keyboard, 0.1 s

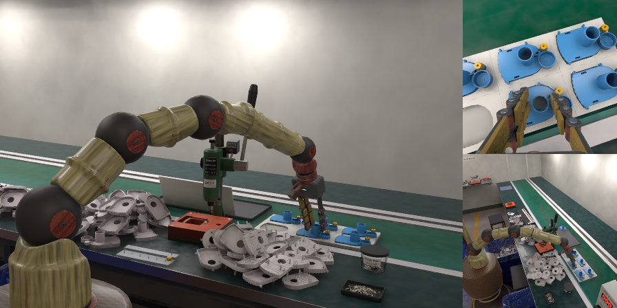R 291 550 1636, 25 93 28, 75 -1 -66, 37. Base. Camera 596, 1 20 98, 100 -3 0

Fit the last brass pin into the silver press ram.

> a1 r8 s1
